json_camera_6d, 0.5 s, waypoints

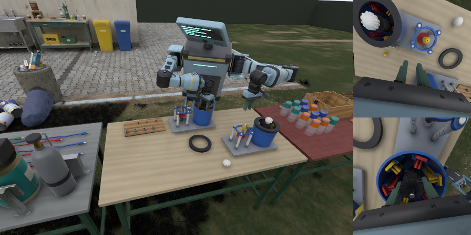R 209 -79 1270, -5 80 60, -71 -45 55, 49. L 454 -61 1060, -4 81 59, -94 16 -29, 23. Base. Camera 833, 4 -80 -59
{"right": {"position": [0.209, -0.079, 1.270], "rotation": [-0.706, 0.396, -0.588, -0.707, -0.449, 0.547], "gripper": 0.049}, "left": {"position": [0.454, -0.061, 1.060], "rotation": [0.325, 0.570, -0.754, -0.945, 0.160, -0.286], "gripper": 0.023}, "base": [0.000, 0.000, 0.000]}

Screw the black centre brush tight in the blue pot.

{"right": {"position": [0.209, -0.080, 1.270], "rotation": [-0.939, -0.240, 0.247, 0.341, -0.544, 0.767], "gripper": 0.046}, "left": {"position": [0.455, -0.061, 1.061], "rotation": [0.325, 0.571, -0.754, -0.945, 0.161, -0.286], "gripper": 0.023}, "base": [0.000, 0.000, 0.000]}
